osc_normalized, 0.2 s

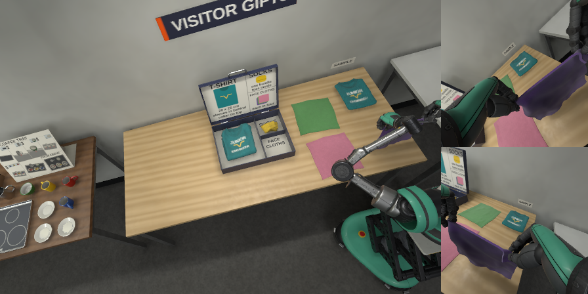R 471 -102 1074, 1 43 -90, 100 6 4, 1, tips 14 37 125, 20 53 126, 4 53 126, -13 47 122, -27 49 109. L 468 95 1075, 0 -1 -100, -99 15 0, 0, tips 12 -43 125, 22 -54 127, 5 -54 128, -13 -47 122, -28 -49 109. Base. Camera -54 878 2270, 48 4 -87, -21 -96 -16

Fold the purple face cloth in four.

[0.000, 0.000, 0.000, 0.000, 0.000, 0.000, 1.00, 0.000, 0.000, 0.000, 0.000, 0.000, 0.000, 0.000, 0.000, 0.000, 0.000, 0.000, 0.000, 0.000, 0.000, 0.000, 0.000, 0.000, 0.000, 0.000, 0.000, 0.000, 1.00, 0.000, 0.000, 0.000, 0.000, 0.000, 0.000, 0.000, 0.000, 0.000, 0.000, 0.000, 0.000, 0.000, 0.000, 0.000, 0.000, 0.000, 0.000]
